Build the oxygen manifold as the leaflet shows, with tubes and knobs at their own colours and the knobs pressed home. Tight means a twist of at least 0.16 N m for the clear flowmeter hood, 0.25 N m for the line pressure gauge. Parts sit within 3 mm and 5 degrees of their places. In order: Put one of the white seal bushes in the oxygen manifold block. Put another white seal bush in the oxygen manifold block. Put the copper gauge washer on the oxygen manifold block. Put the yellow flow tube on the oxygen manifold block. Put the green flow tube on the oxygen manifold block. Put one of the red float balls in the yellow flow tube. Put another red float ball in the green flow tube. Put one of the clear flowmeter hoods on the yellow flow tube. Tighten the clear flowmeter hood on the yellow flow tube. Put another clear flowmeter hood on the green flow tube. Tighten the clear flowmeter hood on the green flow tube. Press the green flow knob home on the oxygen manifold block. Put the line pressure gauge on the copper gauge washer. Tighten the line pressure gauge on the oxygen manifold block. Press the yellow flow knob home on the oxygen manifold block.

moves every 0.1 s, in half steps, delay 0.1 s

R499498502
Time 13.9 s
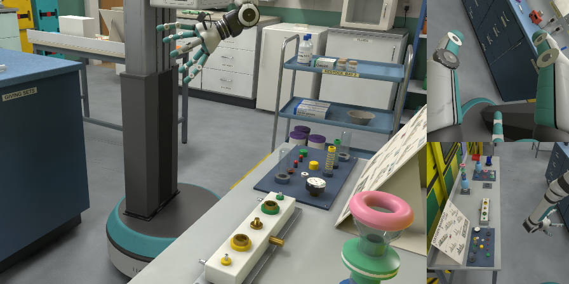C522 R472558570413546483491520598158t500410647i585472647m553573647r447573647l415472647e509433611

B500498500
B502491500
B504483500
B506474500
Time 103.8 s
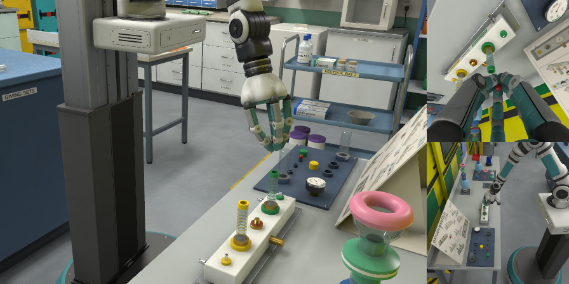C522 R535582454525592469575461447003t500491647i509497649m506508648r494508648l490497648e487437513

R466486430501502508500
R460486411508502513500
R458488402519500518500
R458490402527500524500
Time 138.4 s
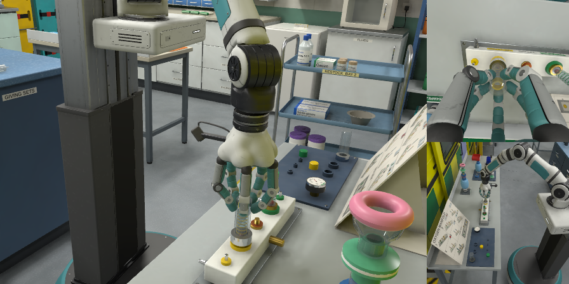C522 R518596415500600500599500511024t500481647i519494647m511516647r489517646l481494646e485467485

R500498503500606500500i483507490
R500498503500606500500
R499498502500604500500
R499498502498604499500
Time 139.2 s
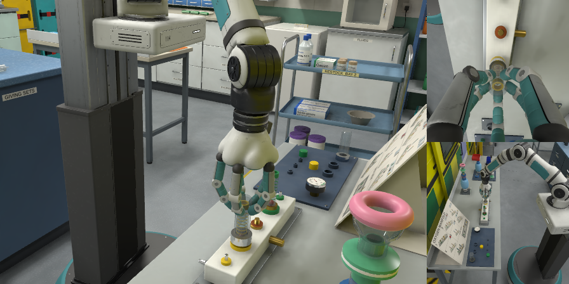C522 R518596415500600500511500401023t500481647i519494646m511516647r488517646l481494646e485467485

R499498502500606500500
R499498502500606500500
R498498503500606500500
R498498503500606500500
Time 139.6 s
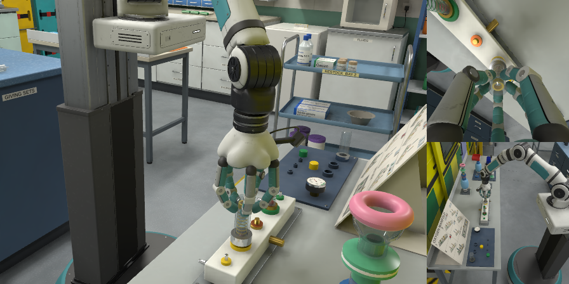C522 R518596415500600500430500428023t500481647i519494646m511516647r489517646l481494646e485467485

R498498503499604502500
R498498503499604502500
R498498503500606500500
R498498503500606500500
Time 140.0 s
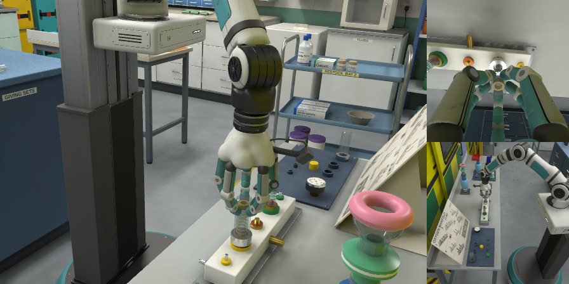C522 R518596414500600500401500488023t500481647i519494646m511516647r489517646l481494646e485467485

R499498504500604500500t500508496i491504495m495491495r504492495l509503495
R499498504500604500500t500501500i499500500m500500501r501500500l501500500
R499498504500586500500t500499500i501500500m500501500r500501500l499500500
R498498503500546500500m500501500r499500500
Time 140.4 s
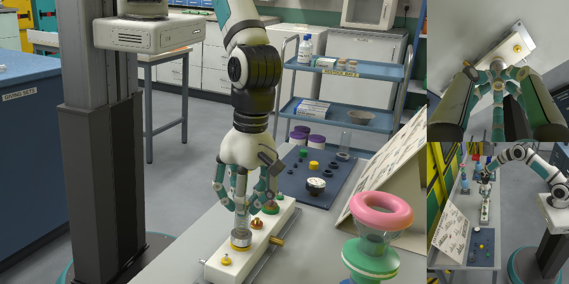C522 R518596414500600500421500562025t500480647i520493647m512516647r489517646l480494646e485467485

Rt500500499i500500499r499500499l499500499
R499498502t500499499i501500499m500501499l499499499
Rt500495499i504499499m503504499r496504499l496498499
Rt500493499i506499499m504505499r496504500l495498500
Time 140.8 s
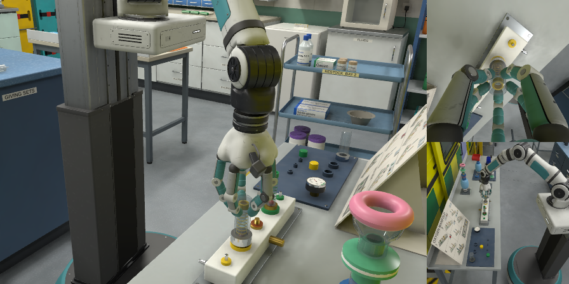C522 R518596415500600500435500576028t500478647i521493647m513518647r488518646l479494646e485467485

R500496503500482500500t500495500i504499500m503504500l496499501
R500498503500442500500t500499500m501501500r499501501l499500501
R499498502500408500500i500500501
R499498502500394500500
